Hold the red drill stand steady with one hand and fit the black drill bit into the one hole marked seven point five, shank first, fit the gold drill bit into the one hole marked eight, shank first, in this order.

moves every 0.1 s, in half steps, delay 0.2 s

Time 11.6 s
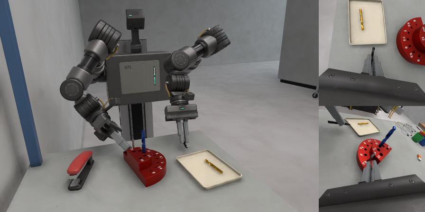C517 R472584411569552449483443420005e449497469 L518587426506585448401500489006e559504495

L500518500
L498510498500500500512
hold
hold
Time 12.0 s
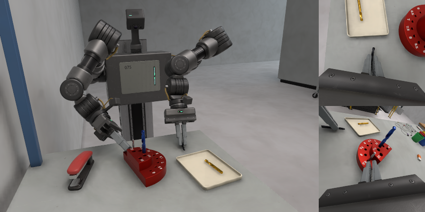C517 R472584411569552449483443419005e449497469 L517592430504586448400500492006e560505495

hold
hold
hold
hold
hold
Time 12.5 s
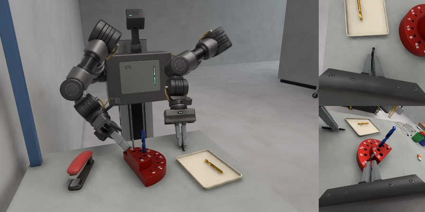C517 R472584411569552449483443419005e449497469 L517592430504585448400500492009e560506495

L500500500502500500500
L500500498506500501500
L500500496510500501500
L501500490518500502500
